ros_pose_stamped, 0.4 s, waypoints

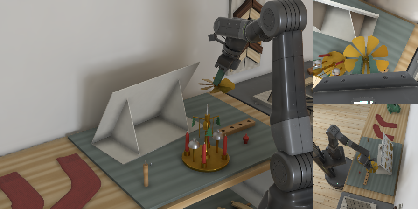R 445 -382 1047, 35 0 -94, -1 -100 0, 16. Camera -128 1289 1806, 40 -80 -44, -90 -44 -1
pose: {position: {x: 0.4455, y: -0.3819, z: 1.0469}, orientation: {x: 0.984, y: -0.004, z: 0.178, w: 0.001}}
gripper: {position: 0.0163}

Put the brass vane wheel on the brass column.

pose: {position: {x: 0.4073, y: -0.2500, z: 1.0952}, orientation: {x: 0.985, y: -0.008, z: 0.174, w: -0.001}}
gripper: {position: 0.0004}
